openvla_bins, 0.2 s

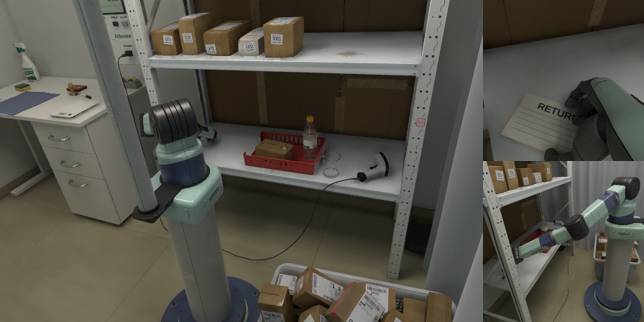R -193 -120 1969, -7 54 84, 94 -25 24, 43, tips 15 7 120, 15 86 120, 6 44 74, -10 40 66, -22 39 60. Camera 1396, -10 -85 -52

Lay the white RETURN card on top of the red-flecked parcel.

128 128 128 128 128 128 98 129 131 128 129 127 132 128 128 127 128 128 127 128 128 128
